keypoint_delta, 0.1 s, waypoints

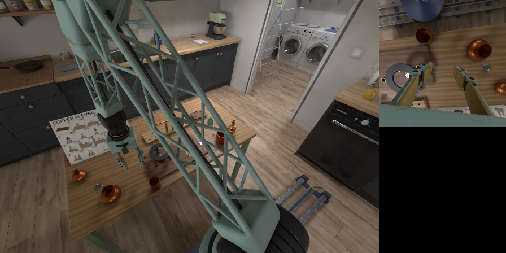R -313 754 507, 1 100 1, -95 1 -30, 74. Base. Camera 898, 0 68 73, 100 0 0

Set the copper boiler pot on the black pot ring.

R464506464497501497497499498 B500500500
